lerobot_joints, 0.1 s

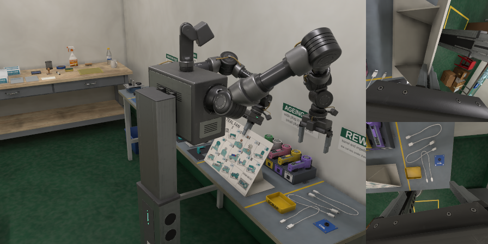R joints -23 136 5 128 -45 18 147, 382 -442 1166, 0 0 -100, 0 -100 0, 110. L joints 99 -11 -123 71 -70 48 -111, 443 4 1040, -49 8 -87, -85 14 50, 3. Torso joints 872. Base. Camera -773 -1149 1782, 53 76 -38, 82 -57 -1
{"right_j1.pos": -23.1, "right_j2.pos": 135.7, "right_j3.pos": 4.6, "right_j4.pos": 128.1, "right_j5.pos": -44.9, "right_j6.pos": 18.0, "right_j7.pos": 147.2, "right_grip.pos": 100, "left_j1.pos": 98.5, "left_j2.pos": -10.9, "left_j3.pos": -123.2, "left_j4.pos": 70.6, "left_j5.pos": -69.9, "left_j6.pos": 47.6, "left_j7.pos": -111.1, "left_grip.pos": 2, "t1.pos": 871.7, "forward.pos": 0.0, "left.pos": 0.0, "turn_left.pos": 0.0}

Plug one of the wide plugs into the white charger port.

{"right_j1.pos": -23.0, "right_j2.pos": 135.6, "right_j3.pos": 4.5, "right_j4.pos": 128.2, "right_j5.pos": -45.0, "right_j6.pos": 17.9, "right_j7.pos": 147.3, "right_grip.pos": 100, "left_j1.pos": 101.2, "left_j2.pos": -9.2, "left_j3.pos": -121.2, "left_j4.pos": 73.7, "left_j5.pos": -71.1, "left_j6.pos": 48.3, "left_j7.pos": -109.9, "left_grip.pos": 0, "t1.pos": 871.9, "forward.pos": -0.1, "left.pos": 0.0, "turn_left.pos": 0.0}
